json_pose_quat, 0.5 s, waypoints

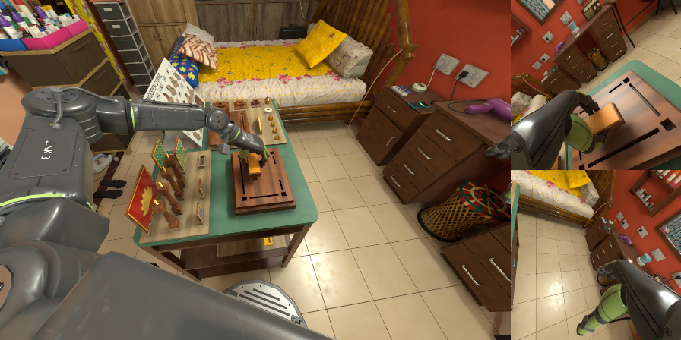R 410 -321 1118, 0 0 -100, 96 -26 0, 96, tips 15 -12 123, 21 106 124, 4 106 125, -13 107 122, -28 104 102. L 505 163 868, 1 -2 -100, -44 90 -2, 39, tips 15 -19 124, 24 -72 126, 6 -73 125, -10 -43 56, -22 -42 51. Base. Head 18 50. Camera 96 23 1352, 61 20 -77, 31 -95 0
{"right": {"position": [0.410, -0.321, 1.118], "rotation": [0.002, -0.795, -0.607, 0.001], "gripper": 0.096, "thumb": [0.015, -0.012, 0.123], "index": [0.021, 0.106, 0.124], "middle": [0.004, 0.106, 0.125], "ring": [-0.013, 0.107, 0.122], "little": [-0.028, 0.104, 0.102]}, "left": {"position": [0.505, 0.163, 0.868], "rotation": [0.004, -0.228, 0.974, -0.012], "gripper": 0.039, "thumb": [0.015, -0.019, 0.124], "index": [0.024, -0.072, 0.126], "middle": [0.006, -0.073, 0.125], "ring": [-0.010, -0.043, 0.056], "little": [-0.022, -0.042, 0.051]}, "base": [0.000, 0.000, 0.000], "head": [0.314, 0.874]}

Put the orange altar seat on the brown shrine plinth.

{"right": {"position": [0.409, -0.321, 1.118], "rotation": [0.001, -0.794, -0.609, 0.000]}, "left": {"position": [0.505, 0.163, 0.866], "rotation": [0.005, -0.228, 0.974, -0.012], "gripper": 0.025, "thumb": [0.017, -0.041, 0.119], "index": [0.023, -0.061, 0.123], "middle": [0.005, -0.063, 0.123], "little": [-0.021, -0.041, 0.052]}}
